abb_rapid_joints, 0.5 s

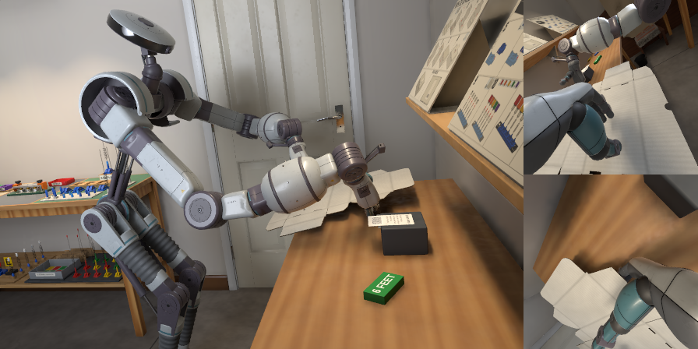R joints 67 16 -10 71 64 -95 88, 855 -114 88, -11 98 -17, 30 -13 -95, 119, tips 21 -14 152, 30 133 152, 6 129 155. L joints 73 53 -62 118 66 -51 -15, 634 94 54, 18 -3 -98, -34 94 -9, 50, tips 21 -23 153, 29 -94 155, 6 -94 154. Torso joints 448. Base. Camera 872 -1488 495, -24 94 -23, 97 22 -13
T_ROB_R: MoveAbsJ [66.5,16.0,-10.1,70.7,63.9,-95.2,88.5], vmax, fine, tool0;
T_ROB_R: g_MoveTo 119.0;
T_ROB_R: Set_thumb [21.5,-13.9,151.8];
T_ROB_R: Set_index [29.8,133.2,152.3];
T_ROB_R: Set_middle [5.7,129.1,154.5];
T_ROB_L: MoveAbsJ [73.5,52.8,-62.1,117.8,66.1,-50.9,-15.5], vmax, fine, tool0;
T_ROB_L: g_MoveTo 50.3;
T_ROB_L: Set_thumb [21.2,-22.8,153.0];
T_ROB_L: Set_index [29.5,-93.5,154.6];
T_ROB_L: Set_middle [6.0,-93.5,154.2];
Set_torso [448.0];
Set_base [0.0,0.0,0.0];

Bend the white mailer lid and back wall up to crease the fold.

T_ROB_R: MoveAbsJ [66.6,16.0,-10.1,70.5,63.9,-95.2,88.3], vmax, fine, tool0;
T_ROB_R: Set_thumb [21.2,-13.5,151.9];
T_ROB_R: Set_index [29.7,129.8,153.8];
T_ROB_R: Set_middle [6.0,131.2,154.7];
T_ROB_L: MoveAbsJ [75.9,49.0,-65.3,111.2,63.9,-55.1,-16.2], vmax, fine, tool0;
T_ROB_L: Set_thumb [21.0,-22.8,153.0];
T_ROB_L: Set_index [29.5,-93.4,154.6];
T_ROB_L: Set_middle [6.0,-93.8,154.4];
Set_base [0.1,0.0,0.0];
